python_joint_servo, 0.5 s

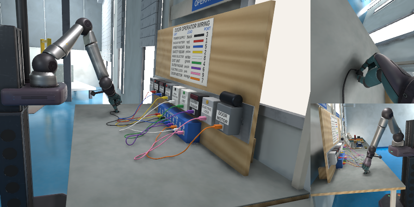R joints -46 51 -27 120 -47 -44 1, 458 227 15, 36 -8 -93, 21 98 0, 5, tips 14 32 124, 16 60 125, 7 45 63, -10 43 56, -22 42 51. Torso joints 719. Base. Camera 228 -1247 392, 32 93 -21, 95 -31 6
arm.servo_j([-0.803, 0.890, -0.464, 2.090, -0.816, -0.768, 0.020])
arm.gripper.move(0.005)
arm.move_thumb(0.014, 0.032, 0.124)
arm.move_index(0.016, 0.060, 0.125)
arm.move_middle(0.007, 0.045, 0.063)
arm.move_ring(-0.010, 0.043, 0.056)
arm.move_little(-0.022, 0.042, 0.051)
torso.move(0.719)
base.move(0.000, 0.000, 0.000)

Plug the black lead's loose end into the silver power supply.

arm.gripper.move(0.017)
arm.move_thumb(0.015, 0.024, 0.124)
arm.move_index(0.015, 0.069, 0.125)
arm.move_middle(0.006, 0.043, 0.071)
arm.move_ring(-0.010, 0.041, 0.064)
arm.move_little(-0.021, 0.039, 0.058)
